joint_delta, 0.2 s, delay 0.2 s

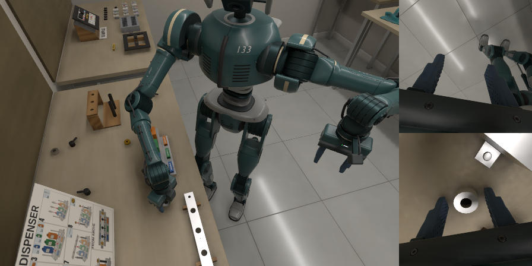R joints 55 10 -74 66 55 -84 142, 498 -41 834, 0 -1 -100, -100 -1 0, 54. L joints 122 105 -104 132 -84 108 -150, 258 409 1109, 0 -1 -100, 0 -100 1, 60. Torso joints 484. Base. Camera 784 287 1687, -57 -34 -74, -50 87 -2

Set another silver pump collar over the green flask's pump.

R500500501501500498505477 B500500500
